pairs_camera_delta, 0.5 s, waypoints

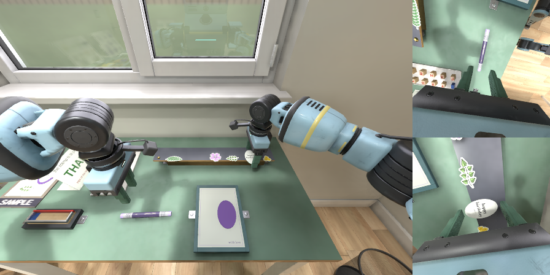R 176 69 595, 0 75 67, -1 -67 75, 83. L -200 136 394, 0 76 65, 1 65 -76, 36. Base. Camera 500, 0 -77 -64

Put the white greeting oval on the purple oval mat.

R: position x=+0 y=+2 z=+2 rotation rx=-0.2 ry=+0.0 rz=+0.0 grip=-7 | L: position x=+0 y=+0 z=+0 rotation rx=+0.1 ry=+0.1 rz=+0.1 | base forward=+0 left=+0 turn_left=+0.0
